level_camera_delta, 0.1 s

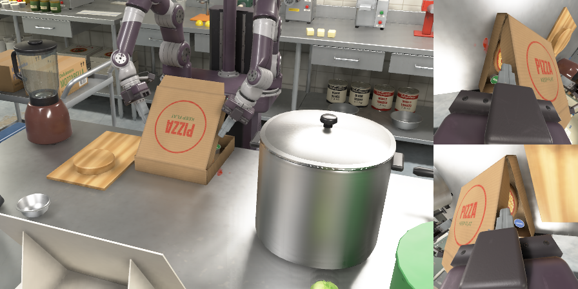R -237 675 1538, 41 85 -32, -71 52 47, 0. L 25 675 1436, -51 86 4, -85 -51 13, 0. Base. Camera 1681, 0 45 89, 100 -1 0

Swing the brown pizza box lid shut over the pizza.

R508527517509500496501 L504528518510500497500 B500500500
